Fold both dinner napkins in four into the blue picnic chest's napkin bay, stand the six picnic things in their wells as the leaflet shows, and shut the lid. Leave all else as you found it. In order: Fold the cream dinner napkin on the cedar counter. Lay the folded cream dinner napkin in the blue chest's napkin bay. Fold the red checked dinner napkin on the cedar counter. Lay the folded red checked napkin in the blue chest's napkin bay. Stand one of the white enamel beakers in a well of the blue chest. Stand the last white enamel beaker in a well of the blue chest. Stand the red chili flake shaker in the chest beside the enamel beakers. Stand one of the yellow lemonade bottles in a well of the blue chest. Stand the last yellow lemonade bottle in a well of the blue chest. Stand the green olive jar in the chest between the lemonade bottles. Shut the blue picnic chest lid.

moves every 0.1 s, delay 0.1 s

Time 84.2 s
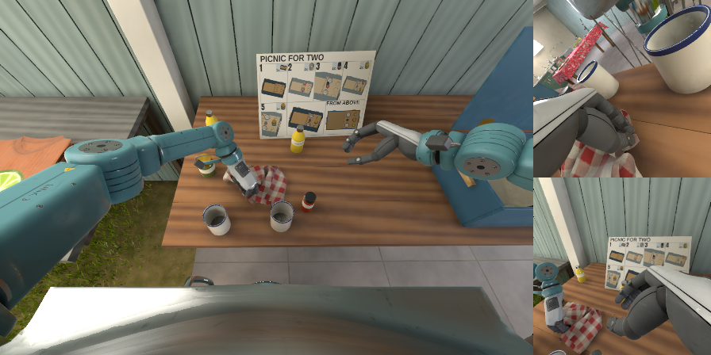C557 R547593326429571499498500600026t515526624i521567625m504567625e630544251 L481652331500600501424499564000t516464625i522450625m503453625e430570299 E500557

Lm501512493
hold
hold
R498499501500500501500 L499497497499498500500
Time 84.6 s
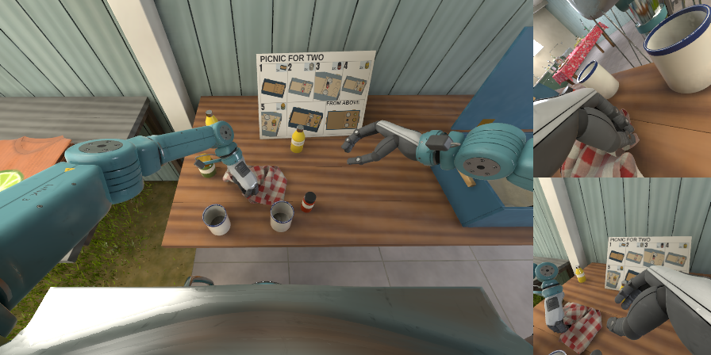C557 R547593326429571499498500600026t515526624i521567625m504567625e630544251 L481652331500600501424499565000t516463625i522450625m504453625e430570299 E500557

R495497502500500503500 L499486497499496500500
R490495503500500506500 L499467500500492500500
R487493503500500508500 L500452500500489500500
R486492503500500509500 L500445500499488499500e465469504
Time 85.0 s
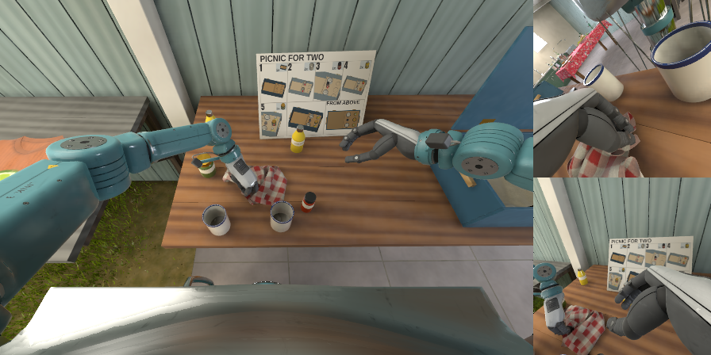C557 R545591327426567499498500600026t515526624i521567625m504567625e630544252 L481645331499600501420499560000t516463625i522450625m503453625e423567299 E500557

R487492504500501509500 L500444500499488499500
R488493504500500509500 L500446500499489500500
R489494503500500508500 L501448500499489500500
R491495502500500506500 L501450499499481499500t503465483e476471496
